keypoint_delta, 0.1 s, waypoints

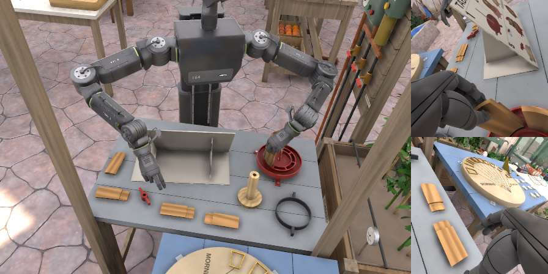R -142 922 735, 18 98 8, 39 0 -92, 70, tips 12 -2 105, 20 81 106, 6 81 106, -8 34 55, -18 33 50. L 304 916 898, 1 97 22, 88 -11 45, 3, tips 13 -33 105, 20 -49 105, 5 -48 105, -9 -36 47, -18 -35 43. Base. Camera 1837, 2 69 72, 100 -3 0

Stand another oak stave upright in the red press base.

R500500500498500504501501495t500499500i500500500m500500500r500500500l500500499 L509501503487503494496500497t502481492i498510496m499510495r501501500l500501501 B501500500
